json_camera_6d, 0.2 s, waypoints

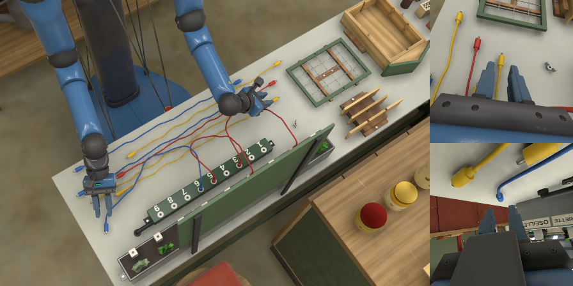R -353 220 1581, 6 95 31, 99 -9 9, 26. L 182 -154 1759, 60 -14 79, 55 78 -28, 26. Base. Camera 1620, 6 -37 -93
{"right": {"position": [-0.353, 0.220, 1.581], "rotation": [-0.112, -0.305, 0.946, 0.992, -0.090, 0.089], "gripper": 0.026}, "left": {"position": [0.182, -0.154, 1.759], "rotation": [0.577, -0.606, -0.548, 0.554, 0.783, -0.282], "gripper": 0.026}, "base": [0.000, 0.000, 0.000]}

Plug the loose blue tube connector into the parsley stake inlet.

{"right": {"position": [-0.351, 0.248, 1.587], "rotation": [-0.111, -0.307, 0.945, 0.992, -0.089, 0.088], "gripper": 0.026}, "left": {"position": [0.182, -0.153, 1.759], "rotation": [0.577, -0.605, -0.548, 0.554, 0.784, -0.282], "gripper": 0.026}, "base": [0.000, 0.000, 0.000]}
